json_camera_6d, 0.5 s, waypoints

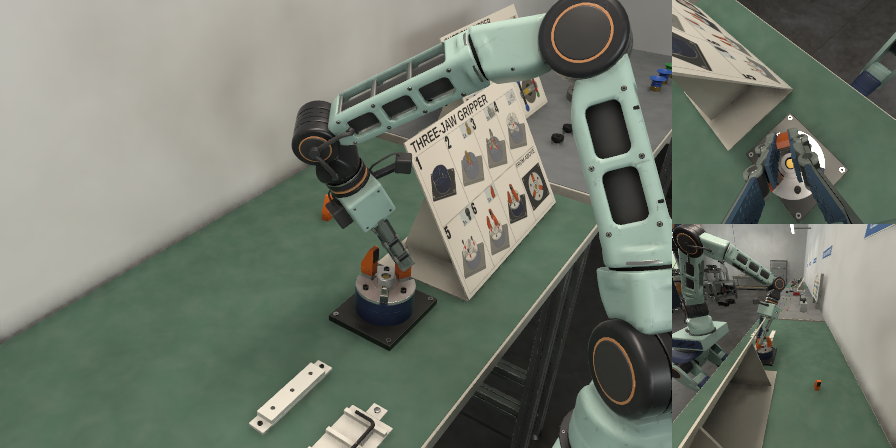R 104 50 1048, 46 62 64, 39 50 -77, 15. Base. Camera 1573, 0 -84 -54
{"arm": {"position": [0.104, 0.050, 1.048], "rotation": [0.797, -0.603, 0.012, 0.391, 0.501, -0.772], "gripper": 0.015}, "base": [0.000, 0.000, 0.000]}

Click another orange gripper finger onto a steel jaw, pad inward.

{"arm": {"position": [0.104, 0.041, 1.042], "rotation": [0.801, -0.598, 0.021, 0.391, 0.496, -0.775], "gripper": 0.000}, "base": [0.000, 0.000, 0.000]}
